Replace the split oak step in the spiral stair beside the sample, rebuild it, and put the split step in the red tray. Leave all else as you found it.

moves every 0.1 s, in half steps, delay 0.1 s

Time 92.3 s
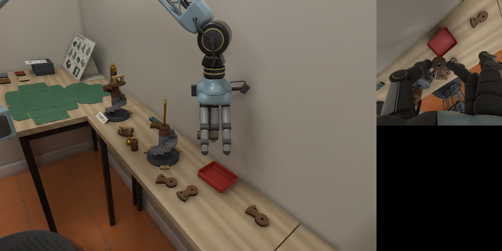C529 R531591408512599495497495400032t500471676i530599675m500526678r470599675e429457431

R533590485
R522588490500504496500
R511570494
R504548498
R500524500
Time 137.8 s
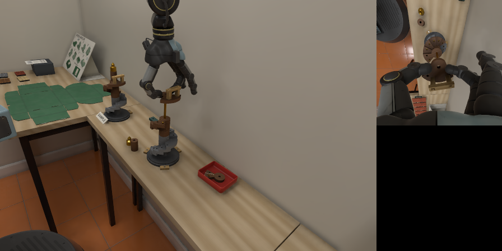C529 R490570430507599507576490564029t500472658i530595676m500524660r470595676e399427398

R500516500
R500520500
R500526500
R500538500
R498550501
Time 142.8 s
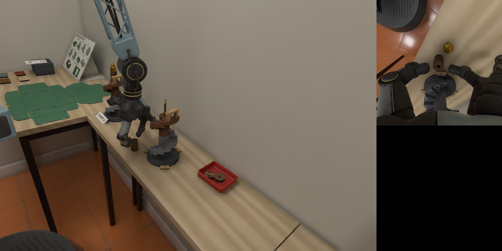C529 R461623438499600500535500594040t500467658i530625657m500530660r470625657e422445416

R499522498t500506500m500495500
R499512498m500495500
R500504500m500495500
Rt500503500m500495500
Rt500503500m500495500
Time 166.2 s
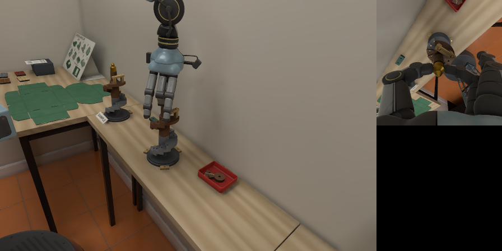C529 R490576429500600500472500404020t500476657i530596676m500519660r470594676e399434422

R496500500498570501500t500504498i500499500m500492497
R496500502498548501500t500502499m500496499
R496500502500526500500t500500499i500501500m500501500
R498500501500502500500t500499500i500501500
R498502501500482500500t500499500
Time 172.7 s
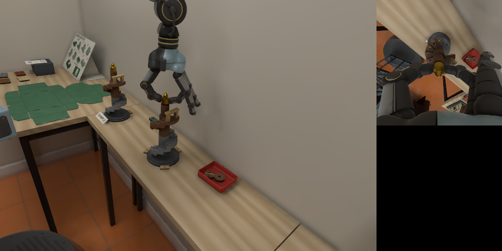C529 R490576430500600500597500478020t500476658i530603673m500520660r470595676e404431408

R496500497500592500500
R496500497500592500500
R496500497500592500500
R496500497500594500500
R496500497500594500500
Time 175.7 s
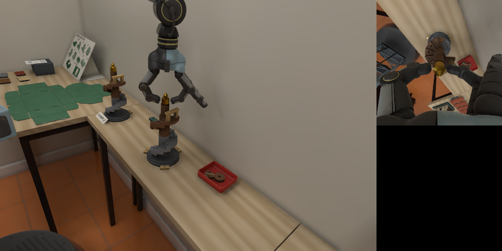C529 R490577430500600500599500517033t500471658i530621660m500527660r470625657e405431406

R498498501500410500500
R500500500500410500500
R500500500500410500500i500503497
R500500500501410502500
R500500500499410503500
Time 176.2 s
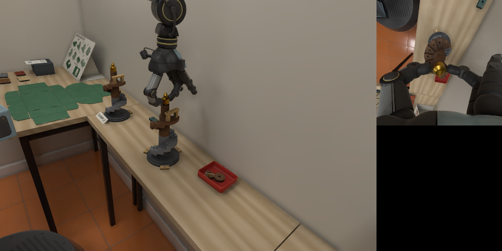C529 R489577430500600500552500586033t500471658i530620661m500527660r470624657e407430399

R500500500498410501500i500503497e513500470
R500500500500410500500
R499500498500410500500i500503497
R500500500500410500500i500507494
R498500501500410500500
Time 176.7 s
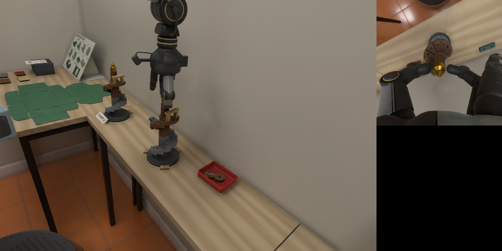C529 R489577430500600500469500595033t500471658i530617663m500527660r470624657e410431392

R499500498501410502500
R500500500501410502500i500503497
R502500499500410500500
R500500500500410500500t500502500m500498500
R500500500500412500500t500505500m500495500
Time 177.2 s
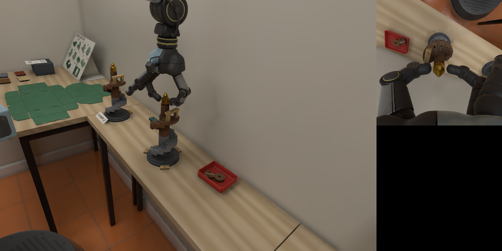C529 R489577430500600500408500538033t500471658i530624657m500527660r470624657e413431385

R500500500500418500500
R499500498500450500500t500504500m500495500
R499498498500484500500t500503500m500495500
R500500500t500498500m500495500
Rt500499500m500499500
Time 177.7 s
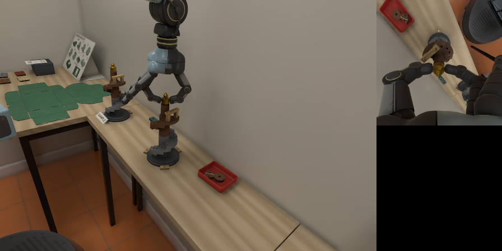C529 R489576430500600500400500491023t500475658i530625657m500521660r470624657e415432380

R500500500500500500500t500501499i500498502m500497498r500499501
Rt500505497i500493506m500493496r500495504
R500500500500508500500t500506497m500491495r500491508
R500500500500522500500i500492506m500492496
R500498500500544500500t500506498i500492506m500491496r500492506
R501498502500570500500i500492506r500492506
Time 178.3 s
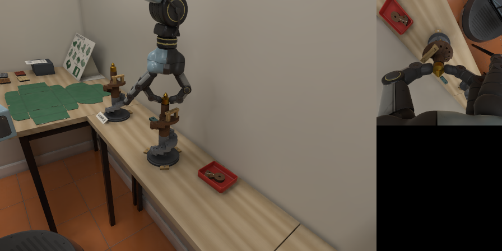C529 R489577430500600500400500499021t500475657i530618663m500519659r470617663e415432381

R500498500500586500500i500492505r500492506
R500498500500590500500i500492505r500492505
R500498500499592498500i500492505r500496502
R500498500499592498500i500492505
R500500500500590500500i500492505m500490496r500496502
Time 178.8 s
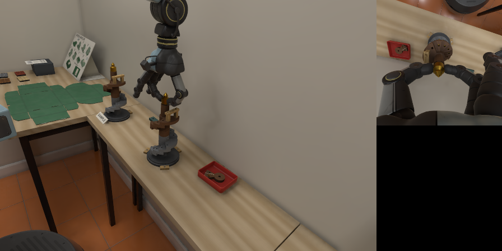C529 R489577430500600500427500569020t500476657i530606671m500520659r470606671e412431387

R500500500500590500500i500494503r500494503
R500500500500590500500
R500500500500590500500r500495503
R501500497500590500500i500498501r500495502
R501500497499590498500
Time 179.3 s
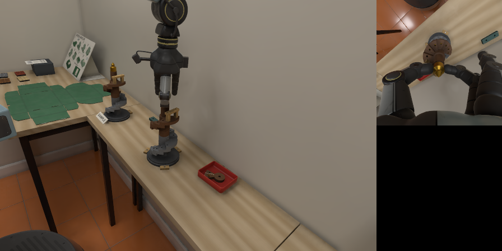C529 R489577430499600500504500600020t500476657i530598675m500519660r470600674e410431394

R499500498499592498500
R499500498500592500500i500498500r500498501
R499500498500590500500
R499500498500590500500
R499500498500590500500
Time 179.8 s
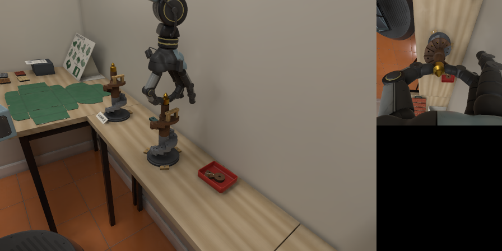C529 R490577430500600500579501562020t500476657i530594676m500520660r470595676e407431401

R499500498500590500500
R499500498500590500500
R497500499500590500500
R496500497499590498500
R496500497499592498500
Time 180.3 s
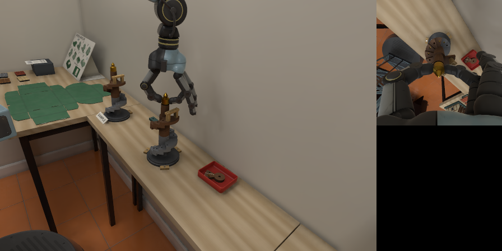C529 R490577430500600500599500490020t500476657i530594676m500519660r470595676e405432407

R497500499500592500500
R497500499500590500500
R497500499500592500500
R497500499500594500500
R496500500500594500500
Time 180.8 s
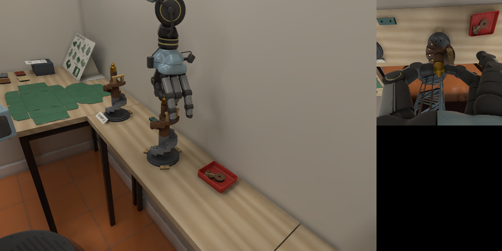C529 R490577429500600500549500413020t500476657i530595676m500519660r470595676e402433415

R496500500500594500500
R496500500500596500500
R496500502500594500500
R496500502500582500500
R498500501498568501500t500504498m500492496
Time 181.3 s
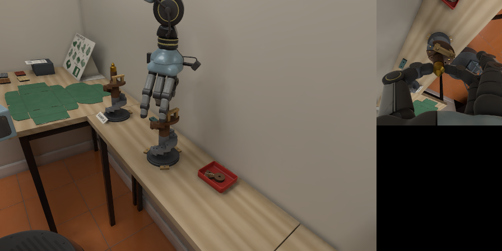C529 R490577429500600500462500407020t500476658i530595676m500519660r470595676e399435424

R498500501498546501500t500502500m500497499
R498500501500524500500t500499500m500501500
R498500501500500500500
R498502501500478500500m500501500
R500502500500448500500t500499500
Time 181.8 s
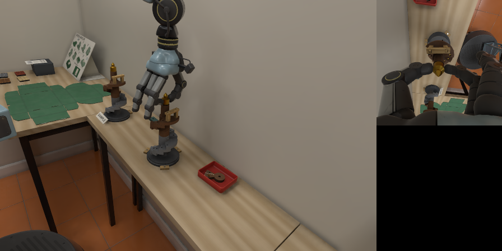C529 R490576429500600500432500426023t500475658i530595676m500521660r470595676e398437429

R502500499500420500500t500497500i500502499m500503500r500502499
R502498499500408500500t500494500i500510495m500507500r500510495
R500498500502406499500t500495500i500519489m500507500r500517491
R500500500502404499500t500498500i500518490m500504500r500520488
R500500500500404500500i500515491m500501500r500516489
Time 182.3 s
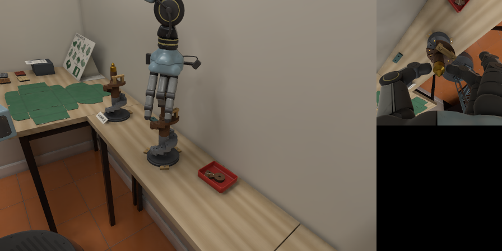C529 R490577429500600500496500400033t500470658i530603672m500526660r470603672e400434421

R500500500500406500500t500501500i500511493m500499500r500513490
R500498500500406500500i500509493r500509492
R500498500500406500500i500506495r500506495
R500500500501408502500i500504496
R500500500501410502500
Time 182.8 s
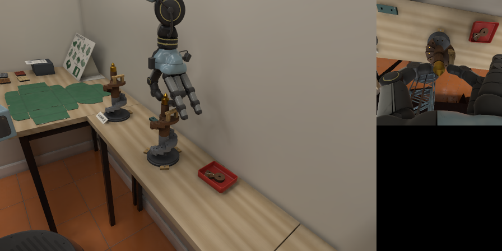C529 R490577429500600499576499435033t500470658i530622659m500527660r470623658e403432412

R500500500500410500500
R500500500500410500500
R500500500500410500500
R500498500501410502500
R498498501501410502500
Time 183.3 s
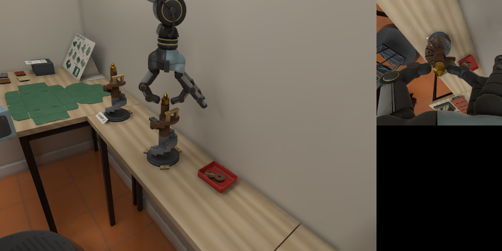C529 R490577430500600499599500515033t500471658i530624657m500527660r470624657e405431405

R500500500500410500500
R500502500500410500500
R500500500500410500500
R500500500500410500500
R499500498501410502500
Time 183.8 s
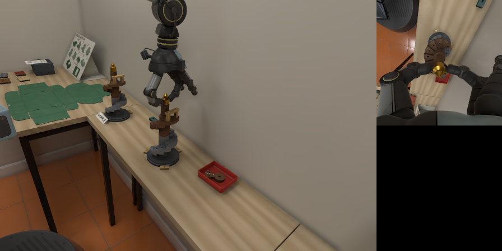C529 R489577430500600500553500585033t500471658i530624657m500527660r470624657e408431398

R499500498501410502500
R500500500500410500500
R500498500500410500500r500501499
R500498500498410501500
R499500498498410501500
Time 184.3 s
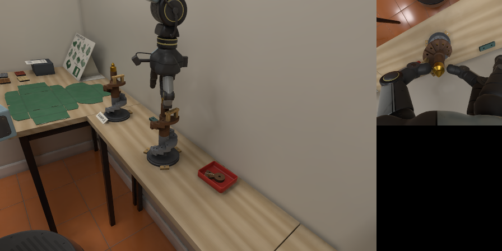C529 R489577430500600500470500595033t500471658i530624657m500527660r470624657e410431392

R498502501500410500500
R500500500500410500500
R502498499500410500500
R502500499501410502500t500503500m500497500
R499500498501412502500t500505500m500495500e516506466
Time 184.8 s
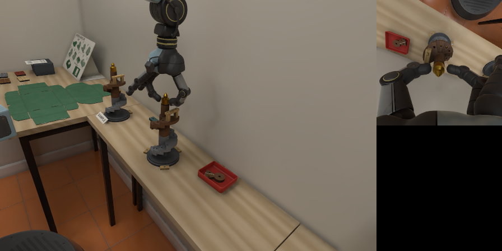C529 R489577430500600500408500540033t500471658i530624657m500527660r470625656e413431385

R500500500500430500500m500495500
R500500500500464500500t500504500m500495500
Rt500503500m500495500
Rt500498500m500495500
Rt500500499i500499501m500497498r500499501
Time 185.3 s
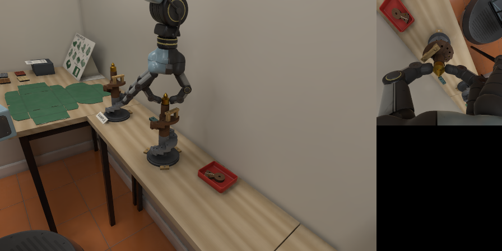C529 R489577430500600500400500490023t500475658i530624657m500521660r470625656e415432380

Rt500502498i500495504m500494496r500493506
R500500500500502500500t500506497i500493506m500491495
R500500500500514500500t500510495i500492506m500484491r500493506
R500498500500530500500t500514493i500492506m500478487r500492506
R500498500500554500500i500492506r500492506
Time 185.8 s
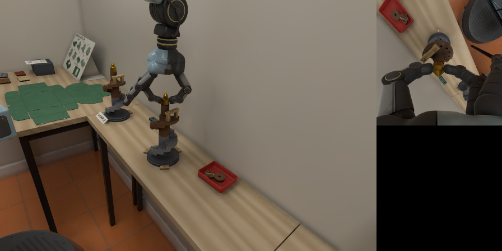C529 R489577430500600500400500495020t500475657i530618662m500519659r470619662e415432381

R500498500499578498500t500515493i500492505m500477487r500492506
R500498500499590498500i500492505r500492505
R500498500500590500500i500492505r500492505
R500498500502590499500i500492505r500493504
R499498498501590497500i500492504r500492504
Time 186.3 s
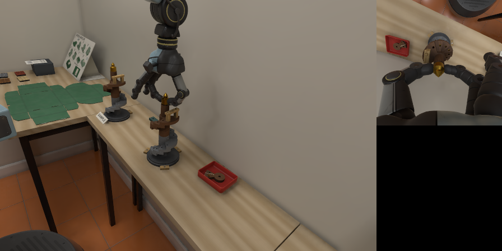C529 R489577430499600500420500560019t500477657i530607670m500519659r470607670e413431387

R499498498499590498500i500492504
R499498498500590500500i500493504r500494503
R499498498500590500500r500494503
R499498498500590500500
R499500498499590498500
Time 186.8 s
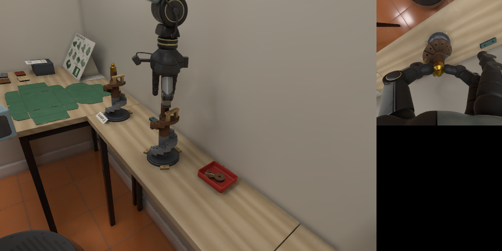C529 R489577430500600500493500600019t500477657i530596676m500519660r470598675e410431393

R499500498499590498500
R499498498500590500500
R499500498500590500500
R499500498500590500500
R497500499500590500500
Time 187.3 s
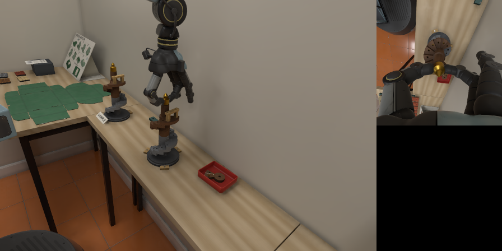C529 R490577430500600500571500571019t500477657i530595677m500519660r470595677e407431400

R498500501498590501500
R497500499498586501500
R497500499500576500500
R497500499500564500500
R500500500500550500500
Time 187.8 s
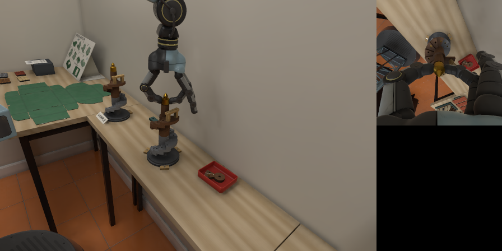C529 R490577430500600500600500497019t500477657i530595677m500519660r470595677e405431406

R498498501500540500500
R498498501500536500500
R498500501500536500500
R498500501500536500500
R500500500500536500500
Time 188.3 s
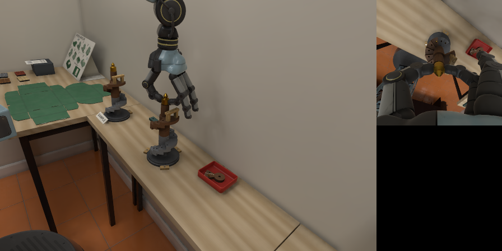C529 R490577430500600500591499458019t500477657i530595677m500519660r470595677e404432410

R500500500501536502500
R498500501501538502500
R498500501500538500500
R497500499498534501500
R497500499498524501500
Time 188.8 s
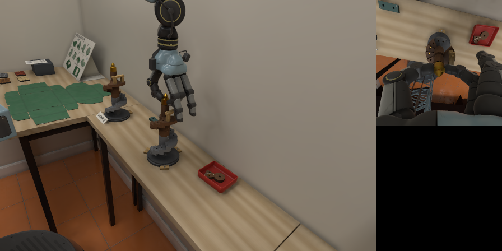C529 R490577430500600500571500430019t500477657i530595677m500520660r470595677e403432412

R497500499500518500500
R496500497500514500500
R496500497501512502500
R497500499501512502500
R497498499500514500500
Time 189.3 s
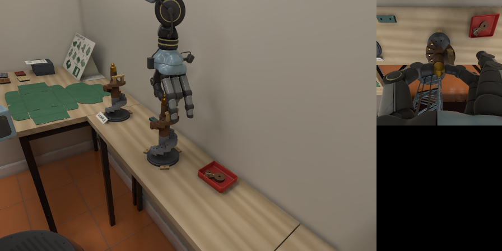C529 R490577430500600500559500419019t500477657i530595677m500519660r470595677e402433414

R497498499500514500500
R497500499500514500500
R498500501500514500500
R498498501500514500500
R500500500500500500500
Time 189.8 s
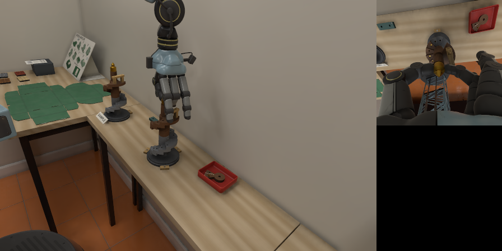C529 R490577429500600499549499413019t500477657i530595677m500519660r470595677e402433415

R500500500500494500500
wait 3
R500498500t500511495m500479489
Rt500505498m500491496
Rt500499500m500499500
R500496500m500501500
R500492500
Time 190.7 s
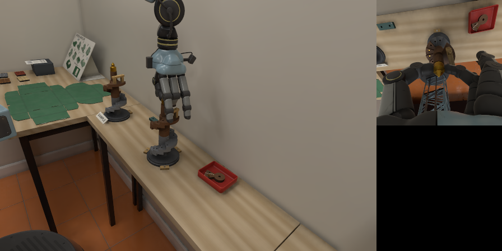C529 R490577429501600499550499413020t500476657i530595677m500520660r470595677e402433415

R500484500t500500499m500500499
R499468498t500498499m500501499
R499454498t500494500i500507497m500506499r500507497
R500440500t500490501i500517491m500510500r500517491
R500432500t500489502i500517490m500512500r500519489
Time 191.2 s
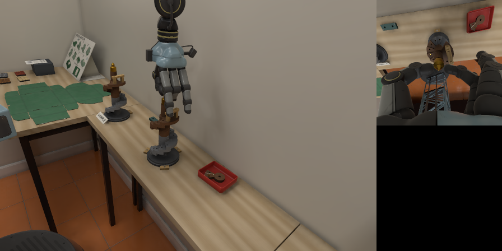C529 R490570429501600500549499413025t500474657i530596676m500522660r470596676e398431413

R494428494t500488507i500514491m500512505r500515490
R486432487t500488512i500511492m500512510r500512491
R475440479t500489515i500512491m500510514r500511491
R467448473t500492512i500509492m500507512r500509493
R462460468t500496506m500504507
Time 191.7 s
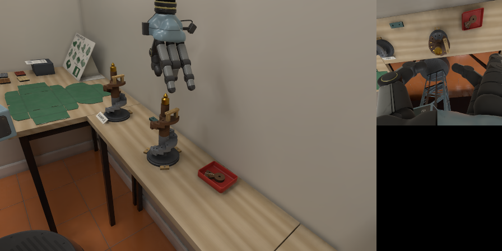C529 R487552427501600500549499413061t500457668i530619662m500541669r470619662e388425405

R464472472i500505496
R480486484i500503497
Rt500501499i500505496
Ri500502498
R500500500t500500499
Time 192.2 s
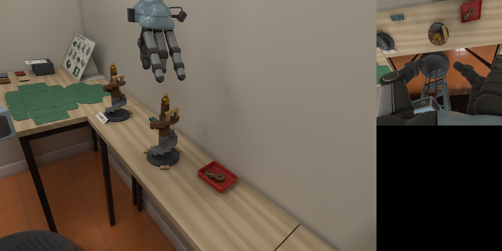C529 R480546422501600500549499413070t500452675i530623658m500546676r470625657e380421397

hold
Rt500499500
hold
hold
R500500500
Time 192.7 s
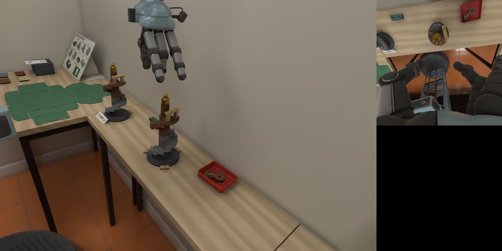C529 R480546422500600500549499413070t500452674i530625657m500546676r470624657e381421397

hold
hold
hold
hold
hold
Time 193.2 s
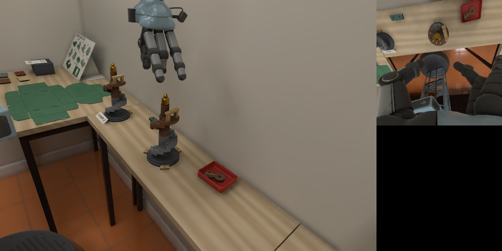C529 R480546422500600500549499413070t500452674i530625657m500546676r470624657e381421397

done
